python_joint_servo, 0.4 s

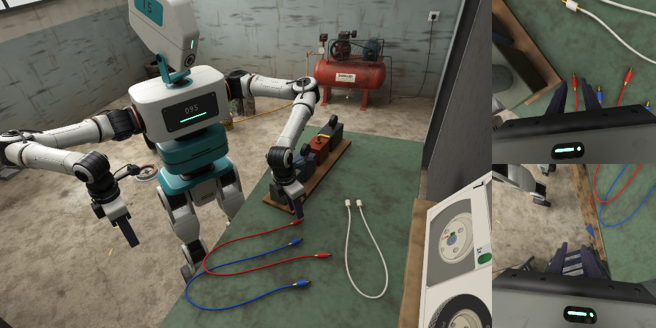R joints 129 64 -121 106 -72 90 -58, 420 -340 198, -1 2 -100, 100 10 0, 34. L joints 97 25 -108 85 -90 86 -36, 513 172 65, 2 21 -98, 100 -8 0, 34. Torso joints 398. Base. Camera 1117 -284 853, -72 35 -60, 50 86 -11
right.servo_j([2.250, 1.125, -2.108, 1.856, -1.260, 1.572, -1.013])
right.gripper.move(0.034)
left.servo_j([1.685, 0.437, -1.879, 1.482, -1.566, 1.494, -0.622])
left.gripper.move(0.034)
torso.move(0.398)
base.move(0.000, 0.000, 0.000)

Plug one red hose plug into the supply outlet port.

left.servo_j([1.646, 0.422, -1.894, 1.466, -1.596, 1.458, -0.629])
